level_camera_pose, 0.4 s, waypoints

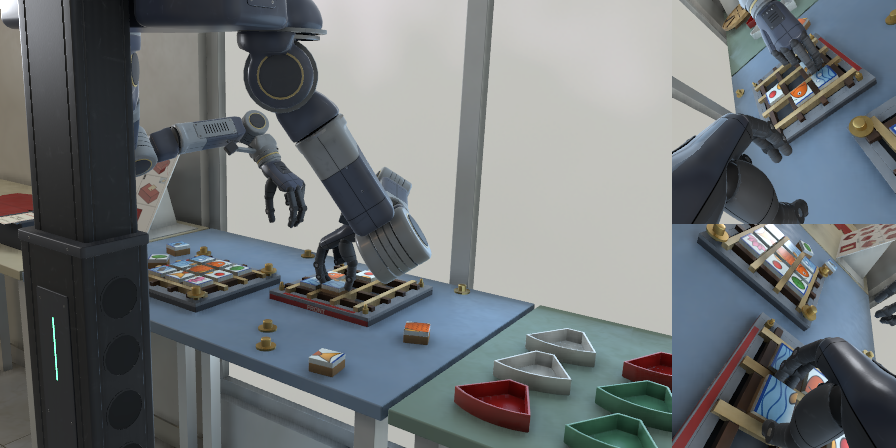R 12 444 1367, 2 100 1, -80 1 60, 41, tips 15 19 125, 24 74 125, 7 74 125, -10 43 56, -22 41 51. L -118 368 1601, 0 100 0, -80 0 60, 49, tips 16 -14 124, 24 -79 125, 7 -79 126, -10 -40 66, -22 -39 60. Base. Camera 491, 1 23 97, 100 -2 0
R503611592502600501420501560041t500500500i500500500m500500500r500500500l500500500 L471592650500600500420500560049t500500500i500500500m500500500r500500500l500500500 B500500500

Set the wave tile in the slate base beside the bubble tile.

R503610592502600501420501560044t500498500i500503500m500502500r500499500l500500501 Li500501500
